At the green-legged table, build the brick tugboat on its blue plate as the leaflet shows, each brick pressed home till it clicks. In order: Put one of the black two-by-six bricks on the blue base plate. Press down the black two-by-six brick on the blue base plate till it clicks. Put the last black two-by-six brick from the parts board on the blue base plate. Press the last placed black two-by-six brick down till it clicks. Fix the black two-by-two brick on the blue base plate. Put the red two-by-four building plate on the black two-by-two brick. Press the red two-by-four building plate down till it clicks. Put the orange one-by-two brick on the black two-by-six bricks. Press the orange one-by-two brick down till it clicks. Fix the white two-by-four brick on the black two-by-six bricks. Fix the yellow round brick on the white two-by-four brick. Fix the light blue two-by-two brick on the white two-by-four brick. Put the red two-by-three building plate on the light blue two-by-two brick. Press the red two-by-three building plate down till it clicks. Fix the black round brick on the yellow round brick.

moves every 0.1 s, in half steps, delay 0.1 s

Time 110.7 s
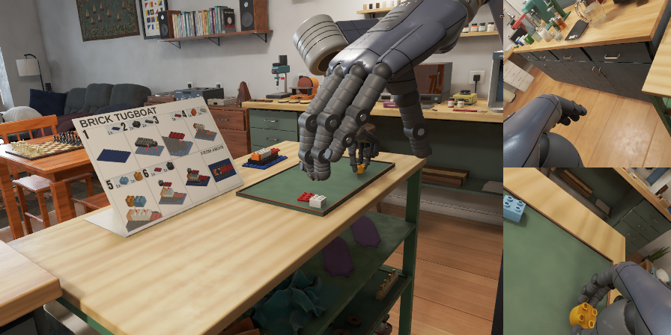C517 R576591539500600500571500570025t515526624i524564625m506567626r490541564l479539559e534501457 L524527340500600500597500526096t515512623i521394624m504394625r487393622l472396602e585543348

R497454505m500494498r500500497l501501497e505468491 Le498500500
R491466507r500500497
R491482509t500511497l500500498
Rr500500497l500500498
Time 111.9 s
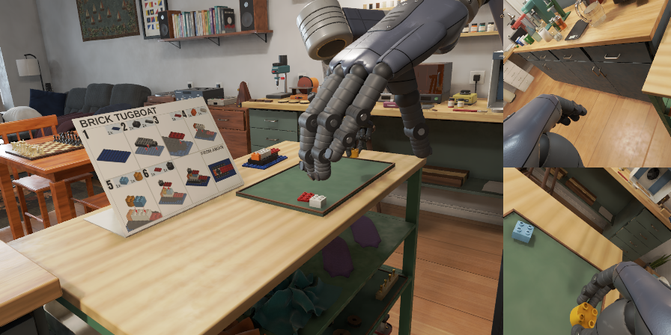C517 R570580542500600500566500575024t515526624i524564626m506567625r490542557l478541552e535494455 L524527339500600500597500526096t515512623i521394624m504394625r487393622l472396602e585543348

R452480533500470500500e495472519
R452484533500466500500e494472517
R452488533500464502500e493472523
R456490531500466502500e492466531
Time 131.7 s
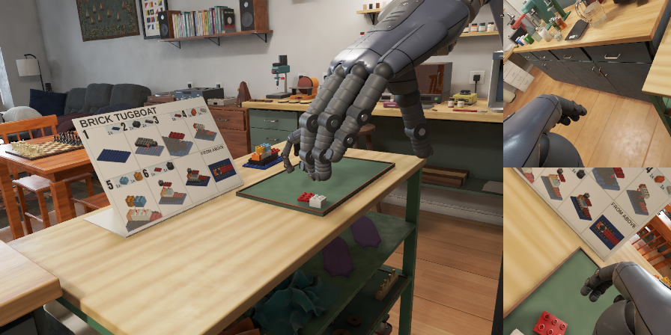C517 R528580496500600500411500546052t515513624i524580625m506580626r490541566l479539560e566494422 L524527339500600500597500526096t515512623i521394624m504394625r487393622l472396602e584543347

R504512485
R502504498
hold
hold
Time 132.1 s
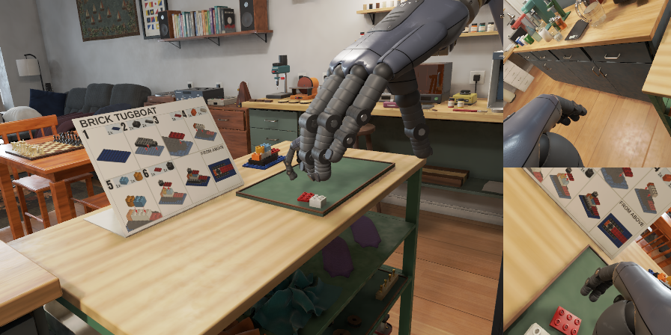C517 R529582493500600500411500546052t515513624i524580625m506580626r490541566l479539560e572494420 L524527339500600500597500526096t515512623i521394624m504394625r487393622l472396602e584543347

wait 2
R501500504
hold
R501500504
hold
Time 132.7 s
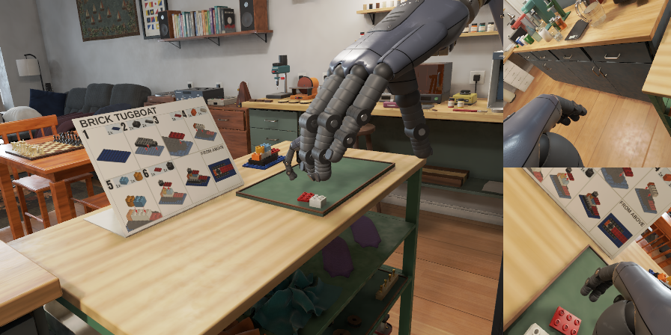C517 R528582493500600500411500546052t515513624i524580625m506580626r490541566l479539560e572495420 L524527339500600500597500526096t515512623i521394624m504394625r487393622l472396602e584543347

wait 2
Rt500498500i499504501m499495498
Rt500490501i496512501m499479488
Rt500481500i495517500m499467469
Rt500479499i494520498m500471460
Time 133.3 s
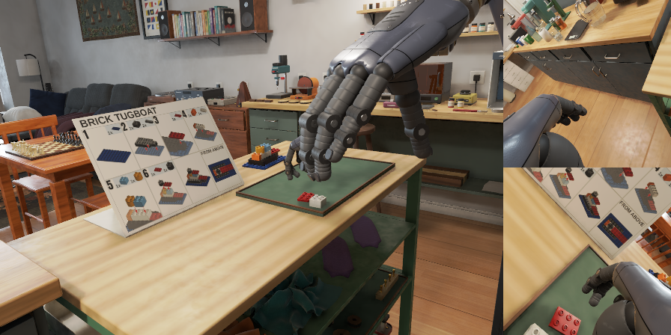C517 R528582493500600500411500546055t515507625i521588626m506565618r490541566l479539560e572495420 L524527339500600500597500526096t515512623i521394624m504394625r487393622l472396602e584543347

Rt501485498i495514498m501485467
hold
Rm501498493
Rt500499500m500500495
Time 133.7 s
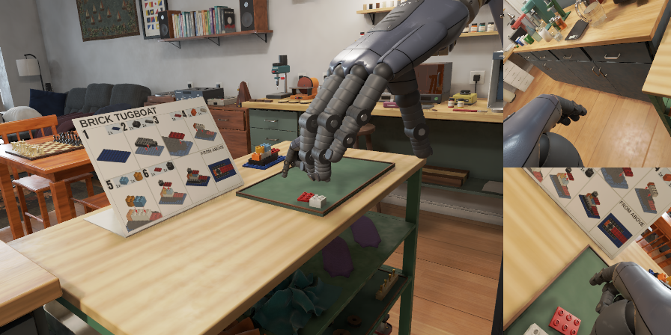C517 R528582493500600500411500546070t515488623i516605624m506543579r490541566l479539560e572495420 L524527339500600500597500526096t515512623i521394624m504394625r487393622l472396602e584543347

Rm500501496
hold
hold
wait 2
R502510502t500504501i500494501
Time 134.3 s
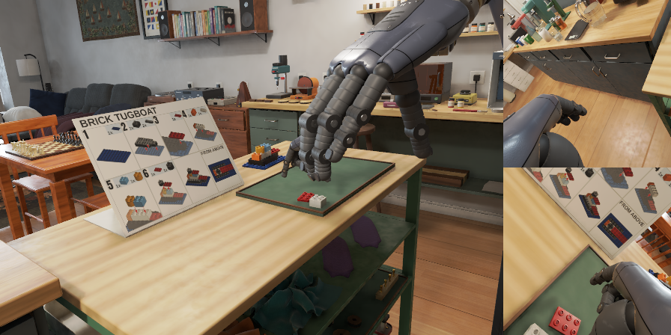C517 R528582493500600500411500546072t515488623i516605624m506544575r490541566l479539560e572495420 L524527339500600500597500526096t515512623i521394624m504394625r487393622l472396602e584543347

R502524502t500513502i500484500
R502536502t500514501i500483496
R500542500t500512501i500485489
R502546500t500506500i501487484e503544504
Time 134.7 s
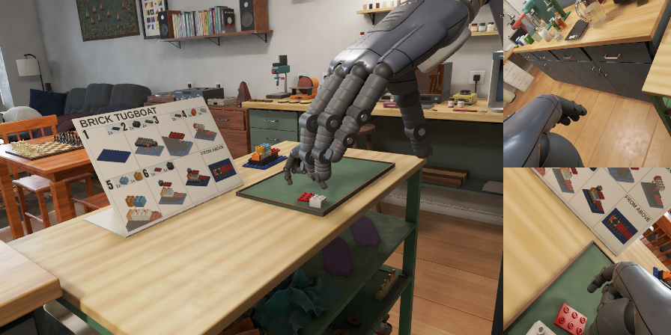C517 R528588493500600500411500546051t515499625i516587622m506544575r490541566l479539560e572500419 L524527339500600500597500526096t515512623i521394624m504394625r487393622l472396602e584543347

R502546502i501489488e503542504
R502538502t500500497i500497494e503534504
R502528502t500504494i500498499e502522502
R504530499t501512486i500498500
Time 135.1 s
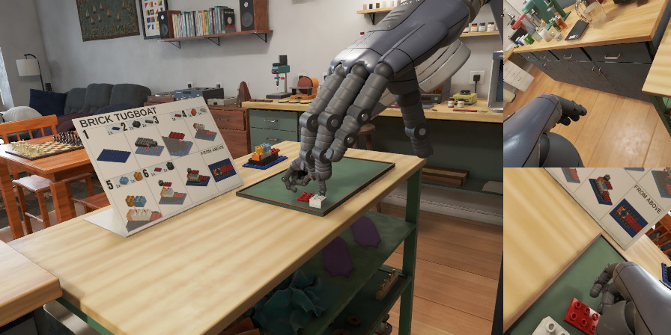C517 R528596493500600500411500546042t515502623i516576608m506544575r490541566l479539560e573508420 L524527339500600500597500526096t515512623i521394624m504394625r487393622l472396602e584543347

R502534500t501514484i500498500
R494530501t501514488
Rt500501502i500497499m500500499
Rt500505502i501493498m500500497r500500498l500501498
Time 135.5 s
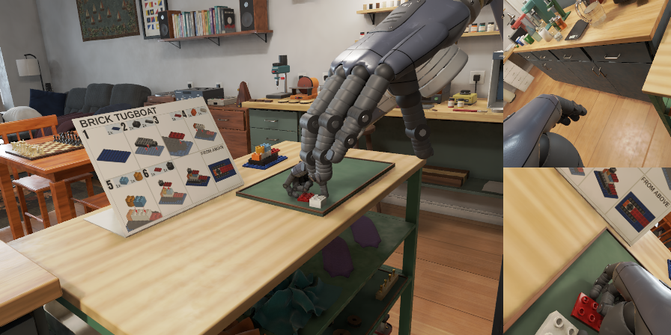C517 R529600493501600499411501546026t515517607i517573607m506544575r490541566l479539560e572511421 L524527339500600500597500526096t515512623i521394624m504394625r487393622l472396602e584543348

Rr500500497l501500497
Rt501509499i501492497m500500497r500500497l501500497
Rt501507500i500496499m500500497r500500497l501500497
Rt502500498i499508502m500500503r500500502l500500502
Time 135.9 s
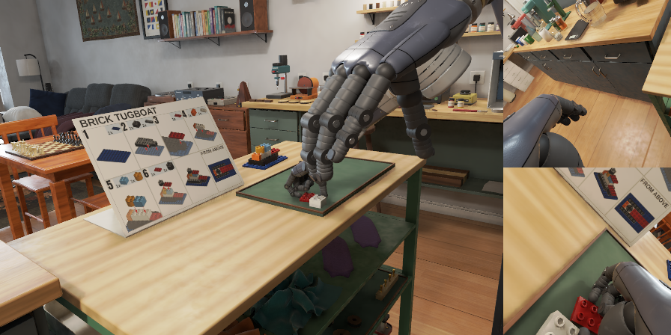C517 R529600493501600500411501546018t515522608i518565605m506544571r490540563l479539557e573511420 L524527339500600500597500526096t515512623i521394624m504394625r487393622l472396602e584543347

Rt502498498i498510503r500500502
Rt502497499i498510503
Rt502502500i500497502r500500502
Rt500503501
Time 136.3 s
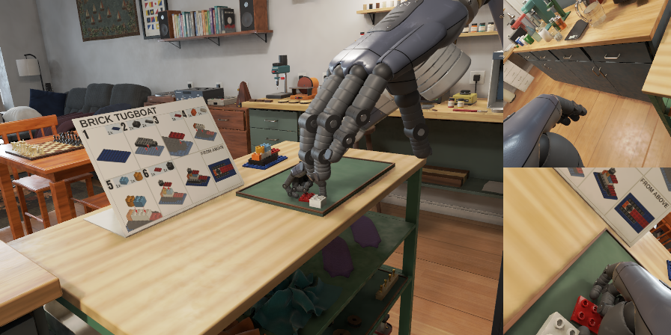C517 R528600493500600500411500546023t517520606i517572606m506544574r490540565l479539559e573512420 L524527339500600500597500526096t515512623i521394624m504394625r487393622l472396602e584543347

Ri500496501
Rt500504500i500495500
hold
Ri500496501
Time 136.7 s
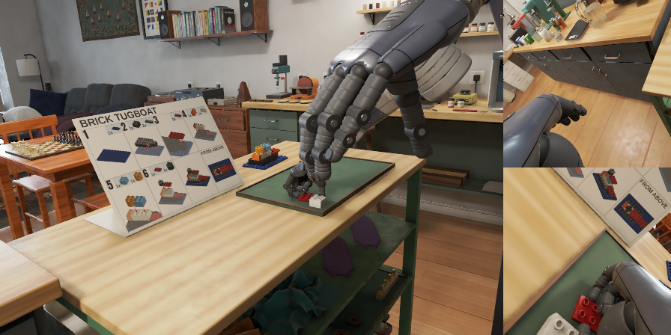C517 R528600493500600500411500546017t517524606i517568607m506544574r490540566l479539559e574512420 L524527339500600500597500526096t515512623i521394624m504394625r487393622l472396602e584543347

Rt500500499i500499500
R502498500t500502499i500497499m500500497r500500498l500501498
R502494500t500505499i501495498r500500497l500500497
R502486502m500500497
R503482504t500506498i501493498m500500497r500500497l501500498
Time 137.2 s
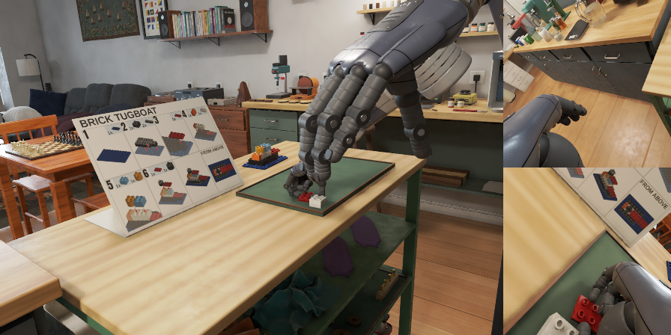C517 R528599493500600500411500546016t517525606i517567607m506544572r490540564l479539557e574511420 L524527339500600500597500526096t515512623i521394624m504394625r487393622l472396602e584543347

R501478506m500500497r500500497l501501498
R501472506m500500497l501501498
R499462508m500500497r500500497l500500498
R500456512
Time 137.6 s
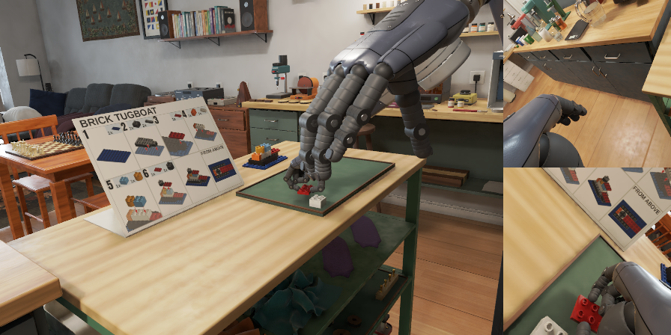C517 R528593494500600500411500546015t517525606i517567608m506544568r491540561l479540555e573508420 L524527339500600500597500526096t515512623i521394624m504394625r487393622l472396602e584543347

R500460512m500500497r500500497l500500498
R499470508e488472504
Rm500500497r499501498l500501498e490482503
R502496502
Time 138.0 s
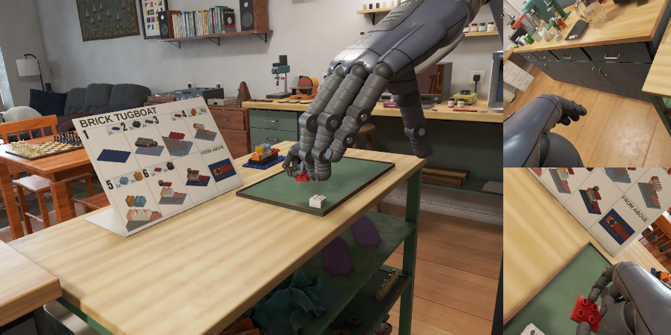C517 R528586495500600500411500546015t517525607i517567608m506544564r490540558l479540552e570500421 L524527339500600500597500526096t515512623i521394624m504394625r487393622l472396602e584543347

hold
Rm500501499r500501499l500501499
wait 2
R501484504r500502499
R499468508
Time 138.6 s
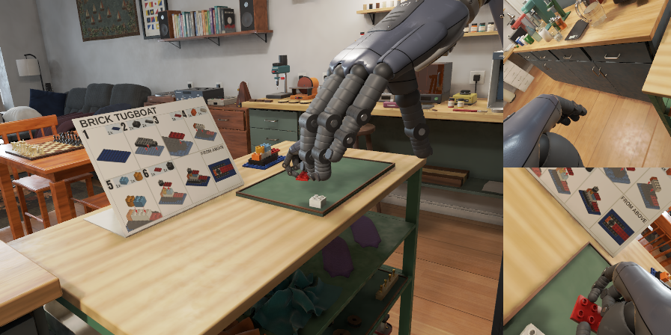C517 R528585495500600500411500546016t517525607i517567608m506545563r490542556l478541551e570500421 L524527339500600500597500526096t515512623i521394624m504394625r487393622l472396602e584543347

R494456529
R490454556e438472535
R485464581500502500500e417494554
R479478596500504500500e409510568
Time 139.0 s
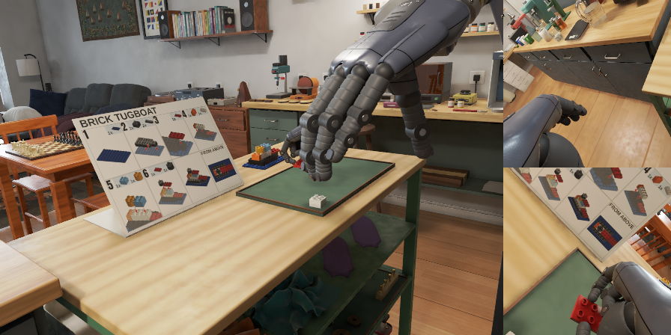C517 R526577501500600500411500546016t517525607i517567608m506545563r490543556l478542551e563493425 L524527339500600500597500526096t515512623i521394624m504394625r487393622l472396602e584543347

R478490602500504500500e410520578
R480494602500504500500e419522586
R480496602500506502500e430520591
R480498602500506502500e440516591
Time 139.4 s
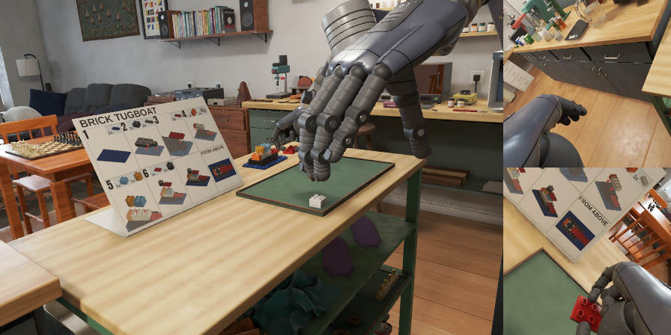C517 R521574523501600500413501549016t517525606i517567608m506545563r490543556l478542551e543497442 L524527339500600500597500526096t515512623i521394624m504394625r487393622l472396602e584543347

R480500600500506500500e452518590
R480500600500506500500e462516586
R480500600500506502500e469510591
R480500600500506502500e476512588
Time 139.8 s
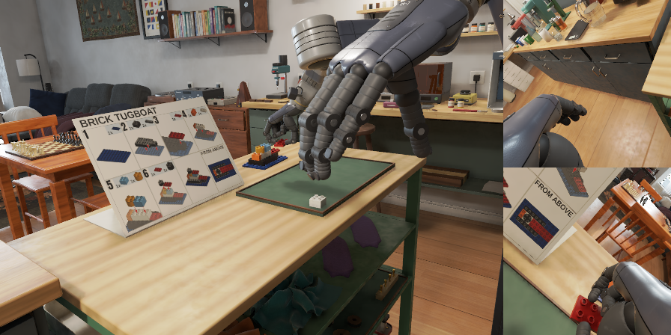C517 R516573546501600499415501553016t517525606i517567608m506545563r490543556l478542551e531500463 L524527340500600500597500526096t515512623i521394624m504394625r487393622l472396602e584543348

R480500600e484514585
R480504600502504502500e490512584
R480510598502506502500e496512585
R479512596e502514587
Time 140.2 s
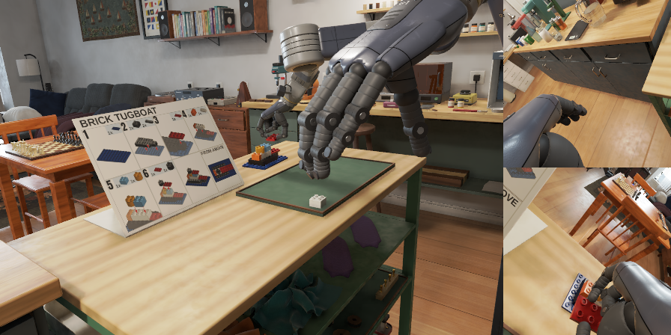C517 R511574568500600499417501556016t517525606i517567608m506545562r490543556l478542551e527503484 L524527340500600500597500526096t515512623i521394624m504394625r487393622l472396602e584543348

R481516590502504500500e507516580
R485524577e512522569
R488520556502502502500
R491514536
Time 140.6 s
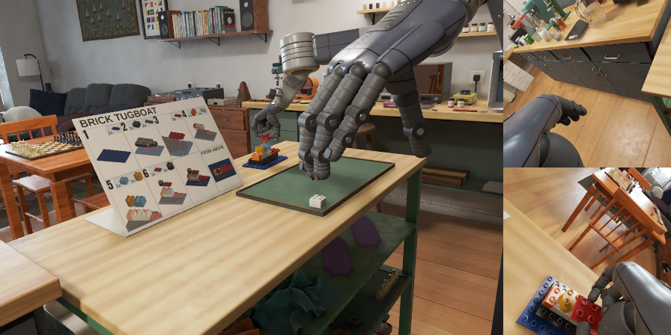C517 R507579588501600499418501558016t517525606i517567608m506545562r490543556l478542551e529507503 L524527340500600500597500526096t515512623i521394624m504394625r487393622l472396602e584543347

R496508517
hold
hold
hold
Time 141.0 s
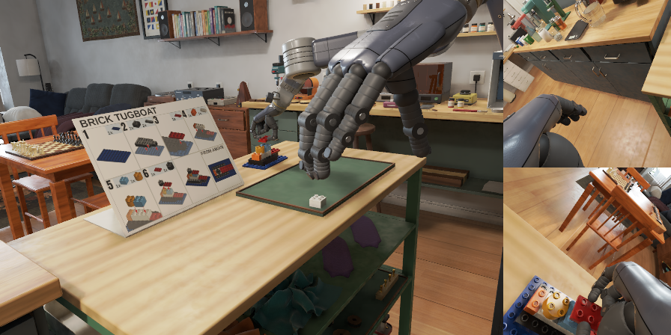C517 R505581594500600500419500558016t517525606i517567608m506545562r490543556l478542551e530509508 L524527340500600500597500526096t515512623i521394624m504394625r487393622l472396602e584543347

hold
Rt500505498i501492496
hold
R504496497
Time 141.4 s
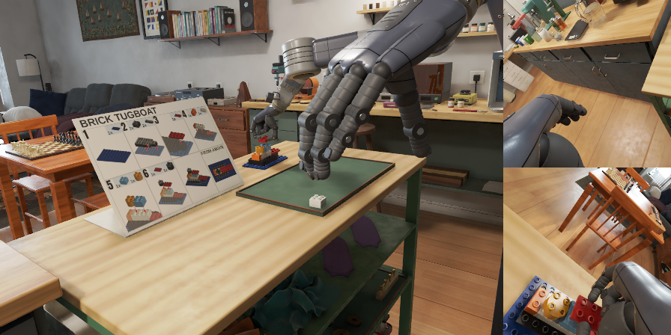C517 R505581593500600500419500558016t517525607i517567608m506545562r490543556l478542551e530509507 L524527340500600500597500526096t515512623i521394624m504394625r487393622l472396602e584543347

R503496495
hold
hold
hold
R502502502500498500500
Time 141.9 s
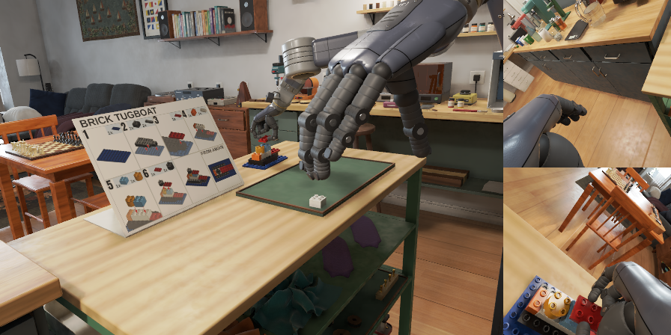C517 R506581593500600500419500558016t517525607i517567608m506545562r490543556l478542551e530509507 L524527340500600500597500526096t515512623i521394624m504394625r487393622l472396602e584543347

R502504502500496500500
R504506501
R504508499
R502510500
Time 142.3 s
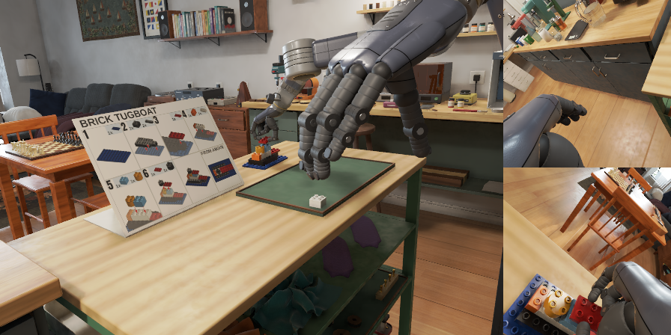C517 R506582593500600500418500557016t517525607i517567608m506545562r490543556l478542551e530509508 L524527340500600500597500526096t515512623i521394624m504394625r487393622l472396602e584543347

R500512500
R502510498
R502508498
R502506498
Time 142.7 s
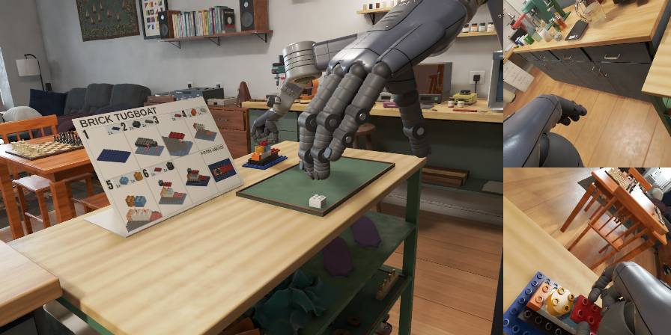C517 R506585593500600500418500557016t517525607i517567608m506545562r490543556l478542551e531511508 L524527340500600500597500526096t515512623i521394624m504394625r487393622l472396602e584543347

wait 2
R502502498t500504499i501494498
R502500498t500501500i500498500
Rt500499500i500501500
R502498500t500497500i500502500
R502490500t500496501i500504500e498486502
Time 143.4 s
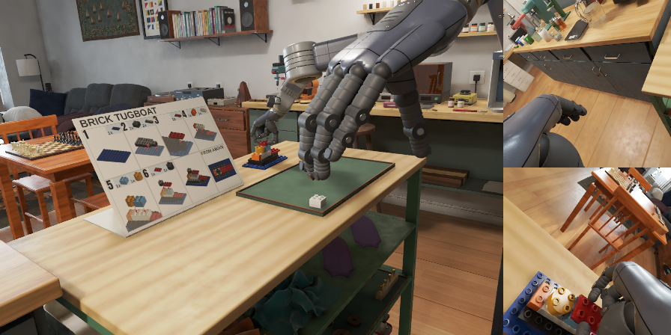C517 R506585593500600500418500557017t517525607i517568608m506545562r490543556l478542551e531511508 L524527340500600500597500526096t515512623i521394624m504394625r487393622l472396602e584543347

R502478500t499495501i499504500e497484496
R504466499t499494500i499507500m500499505r500498504l500499503e495482497
R504460497m500499506
R504464497m500500506r500498507l501498506
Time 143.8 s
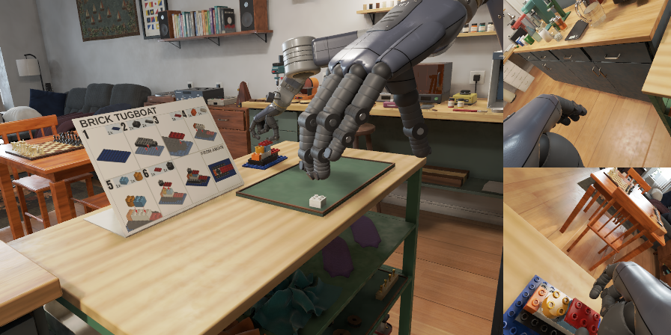C517 R506580594500600500418500557026t516518607i516575608m506544565r490542558l478541552e530508508 L524527340500600500597500526096t515512623i521394624m504394625r487393622l472396602e584543347

R502472500m500500506r500500504l500499503
R502486500m500500505r500500502
Rm500500504r500500502l500500502
Rm500500502
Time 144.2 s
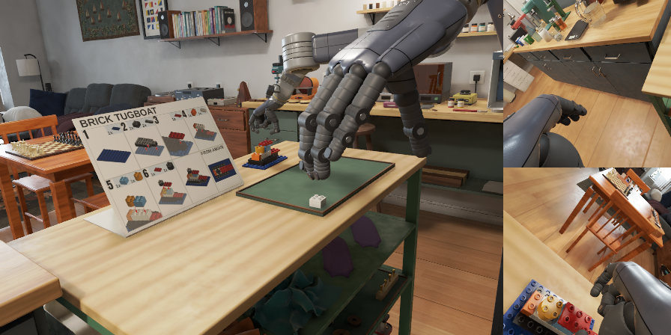C517 R506575593500600500418500557028t516517607i516577608m506544573r490541562l478540556e530506507 L524527340500600500597500526096t515512623i521394624m504394625r487393622l472396602e584543347

Rr500500502
Rr500500502l501500502
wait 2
Rt501499504i500503506m500500505
Rt502492512i501512514m499502521
Rt500482516i503522516m498522542
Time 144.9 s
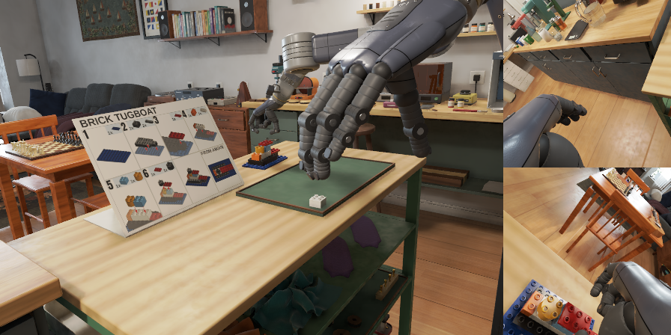C517 R506575593500600500418500557029t516516608i516578609m506544575r490541566l479539559e530506507 L524527340500600500597500526096t515512623i521394624m504394625r487393622l472396602e584543347

Rt497475511i505522509m500555544r500499500
Rt499481505i505512503m501553528
Rt500489500i505503501m502536509
Rt500496500i503503500m501517500
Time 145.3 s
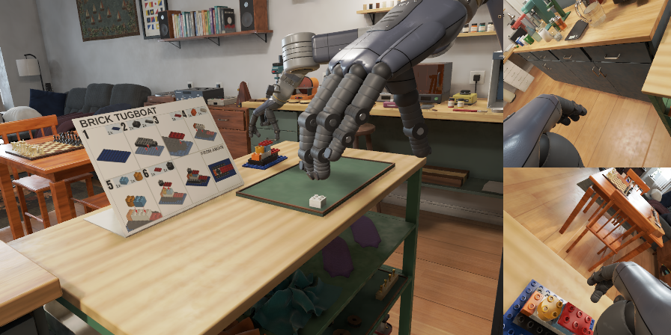C517 R506575593500600500418500557089t515492624i521603624m505589626r490540566l479539559e530506507 L524527340500600500597500526096t515512623i521394624m504394625r487393622l472396602e584543347

hold
hold
hold
R493500505t500510502i500495501m500496500
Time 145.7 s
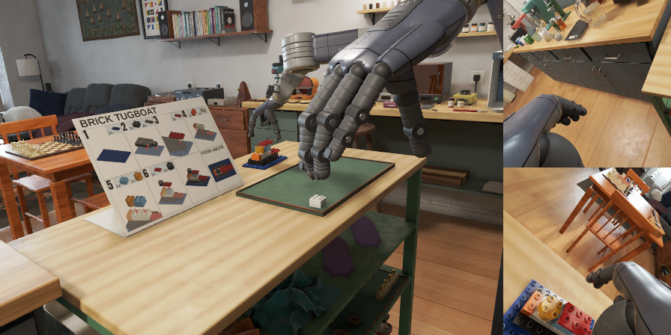C517 R506575593500600500418500557096t515488623i523605625m506606626r490540566l479539559e530506507 L524527340500600500597500526096t515512623i521394624m504394625r487393622l472396602e584543347

R483500510t500518502i500488501m500488500
R480502513i500489500
R480502513t500511500m500489500
R485502508t500511500i501492499m500489500
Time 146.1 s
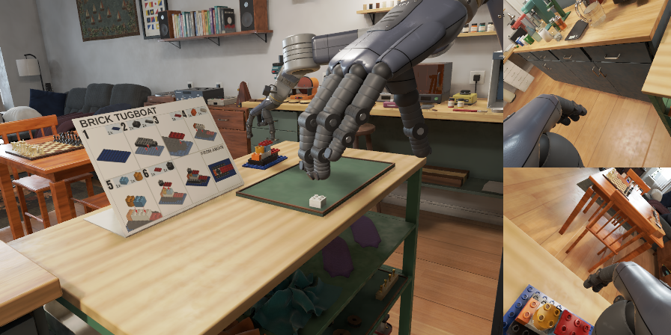C517 R502576595500600500418500557076t515503625i523593626m506596626r490540566l479539559e530506509 L524527340500600500597500526096t515512623i521394624m504394625r487393622l472396602e584543347

R492502503t500512500i500488500m500488500
R498508500t500505500i500488500m500488500
R502516500t500503500i500490500m500490500
R504522499t500502500i500495500m500495500
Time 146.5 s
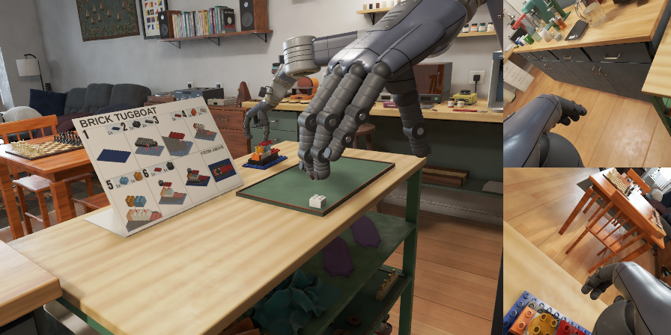C517 R499577597500600500418500557051t515515625i523581625m506582626r490540566l479539559e531508511 L524527340500600500597500526096t515512623i521394624m504394625r487393622l472396602e584543347

R502524498i500497500m500497500e503508506
R502534500
R502542502t500500499
R504542501t501504500i500497500m500497499r500500499l500500499
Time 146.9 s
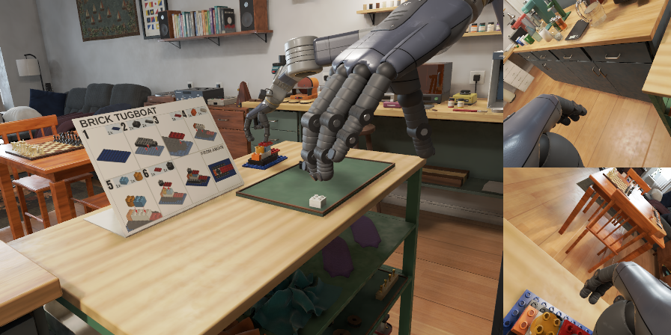C517 R499579597500600501418500557046t514515624i524576625m506576626r490540566l479539559e531509512 L525527339500600500597500526096t515512623i521394624m504394625r487393622l472396602e584543347

R504538501r500500497l500500498
R503526504l500500497
R503512504t502504501r500500497
R503494504t502502501i500502500m500502501r500500502l500500502
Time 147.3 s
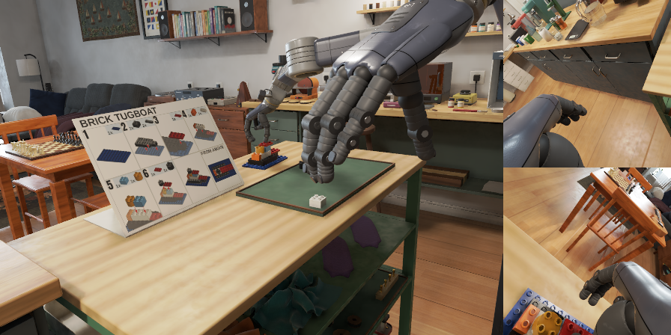C517 R500579596502600500418502557042t513516624i524573625m506573625r490540563l479539557e531509512 L524527339500600500597500526096t515512623i521394624m504394625r487393622l472396602e584543348

R502478502t501503501r500500502l500500502
R502474500
R504484497t500501500r500500502l500500501
Rt500499500
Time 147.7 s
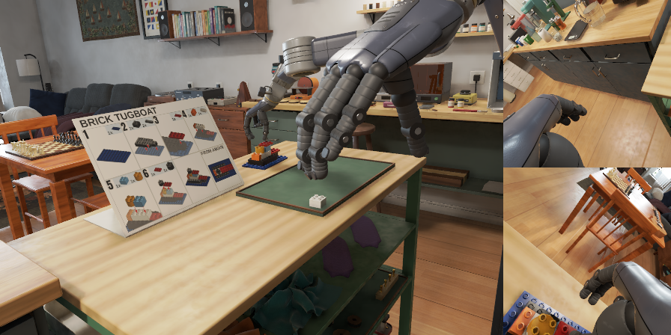C517 R499576597501600500418501557041t515519625i524575625m506575626r490540565l479539559e531507511 L524527340500600500597500526096t515512623i521394624m504394625r487393622l472396602e584543347

hold
hold
hold
R513492490500504500500t500496500i500505500m500505500e495486491
